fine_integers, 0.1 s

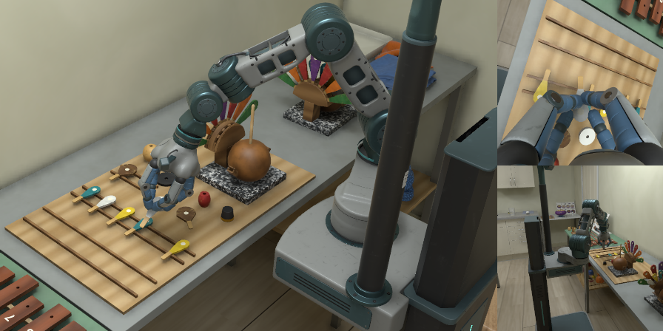R 443 239 117, 18 37 -91, 91 -41 2, 18, tips 0 -6 156, 14 0 158, 0 31 157, -28 0 157. Base. Camera -515 1151 1114, 51 -66 -56, -76 -64 6
44344,23893,11697,-24129,-15663,-5320,1794,0,-625,15623,1366,0,15827,0,3069,15725,-2838,0,15651,0,0,0

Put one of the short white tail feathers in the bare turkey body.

44867,22324,13479,-23920,-18867,-6186,1400,0,-466,15496,831,0,15548,0,2806,15635,-2614,0,15640,1,2,0
